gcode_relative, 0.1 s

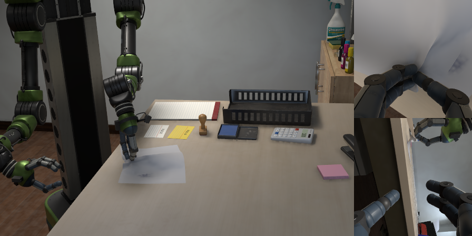R 595 -345 14, 70 72 0, 0 0 100, 39, tips 0 -29 146, 12 28 147, -12 28 147. L 668 -108 41, 0 0 -100, 99 -11 0, 0, tips 0 7 144, 12 -2 145, -12 -3 146. Camera 1964 -700 714, -80 48 -36, 53 84 -6

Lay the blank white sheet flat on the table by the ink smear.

T1 G91 G1 X0.0 Y0.0 Z0.0 A0.0 B0.0 C0.0 S39.7
T2 G91 G1 X-0.5 Y-0.4 Z-3.4 A0.0 B0.0 C0.0 S0.5
